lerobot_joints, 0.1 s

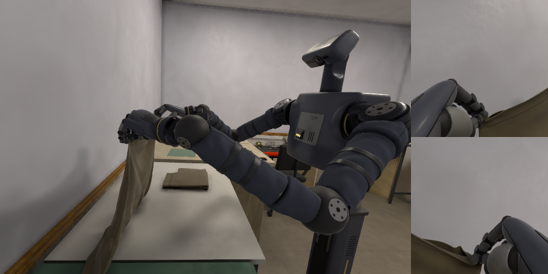R joints 42 41 -27 106 13 -50 44, 694 -260 412, 73 9 -68, 69 -5 73, 0, tips 9 54 118, 20 40 120, 4 61 128, -12 49 121, -27 51 109. L joints 54 20 -24 76 75 -42 -19, 737 84 413, 44 -62 -65, -61 33 -72, 0, tips 10 -51 120, 21 -55 126, 4 -59 128, -13 -47 122, -28 -49 109. Torso joints 790. Base. Camera 649 636 532, -20 -96 -20, -98 19 6
{"right_j1.pos": 42.3, "right_j2.pos": 40.9, "right_j3.pos": -26.6, "right_j4.pos": 106.3, "right_j5.pos": 12.6, "right_j6.pos": -50.1, "right_j7.pos": 44.4, "right_grip.pos": 0, "right_thumb_x.pos": 8.7, "right_thumb_y.pos": 54.5, "right_thumb_z.pos": 118.0, "right_index_x.pos": 19.5, "right_index_y.pos": 40.4, "right_index_z.pos": 119.7, "right_middle_x.pos": 4.3, "right_middle_y.pos": 61.3, "right_middle_z.pos": 128.1, "right_ring_x.pos": -12.5, "right_ring_y.pos": 48.8, "right_ring_z.pos": 121.3, "right_little_x.pos": -27.2, "right_little_y.pos": 51.4, "right_little_z.pos": 108.9, "left_j1.pos": 54.0, "left_j2.pos": 20.2, "left_j3.pos": -24.5, "left_j4.pos": 76.0, "left_j5.pos": 74.5, "left_j6.pos": -42.1, "left_j7.pos": -18.6, "left_grip.pos": 0, "left_thumb_x.pos": 10.0, "left_thumb_y.pos": -51.4, "left_thumb_z.pos": 119.7, "left_index_x.pos": 21.0, "left_index_y.pos": -55.4, "left_index_z.pos": 126.4, "left_middle_x.pos": 4.0, "left_middle_y.pos": -59.0, "left_middle_z.pos": 128.0, "left_ring_x.pos": -12.6, "left_ring_y.pos": -47.2, "left_ring_z.pos": 121.7, "left_little_x.pos": -28.0, "left_little_y.pos": -48.8, "left_little_z.pos": 109.4, "t1.pos": 789.6, "forward.pos": 0.0, "left.pos": 0.0, "turn_left.pos": 0.0}

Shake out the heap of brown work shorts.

{"right_j1.pos": 40.9, "right_j2.pos": 42.7, "right_j3.pos": -25.9, "right_j4.pos": 109.8, "right_j5.pos": 14.2, "right_j6.pos": -52.1, "right_j7.pos": 44.6, "right_grip.pos": 0, "right_thumb_x.pos": 18.9, "right_thumb_y.pos": 72.2, "right_thumb_z.pos": 107.1, "right_index_x.pos": 19.2, "right_index_y.pos": 36.5, "right_index_z.pos": 117.3, "right_middle_x.pos": 4.6, "right_middle_y.pos": 45.1, "right_middle_z.pos": 120.1, "right_ring_x.pos": -12.5, "right_ring_y.pos": 49.3, "right_ring_z.pos": 121.3, "right_little_x.pos": -27.2, "right_little_y.pos": 52.0, "right_little_z.pos": 108.9, "left_j1.pos": 52.3, "left_j2.pos": 21.9, "left_j3.pos": -24.1, "left_j4.pos": 79.9, "left_j5.pos": 74.5, "left_j6.pos": -43.5, "left_j7.pos": -16.3, "left_grip.pos": 0, "left_thumb_x.pos": 19.7, "left_thumb_y.pos": -73.3, "left_thumb_z.pos": 107.2, "left_index_x.pos": 19.6, "left_index_y.pos": -32.9, "left_index_z.pos": 116.1, "left_middle_x.pos": 4.7, "left_middle_y.pos": -43.2, "left_middle_z.pos": 119.7, "left_ring_x.pos": -12.6, "left_ring_y.pos": -47.2, "left_ring_z.pos": 121.7, "left_little_x.pos": -28.0, "left_little_y.pos": -49.3, "left_little_z.pos": 109.4, "t1.pos": 789.6, "forward.pos": 0.0, "left.pos": 0.0, "turn_left.pos": 0.0}
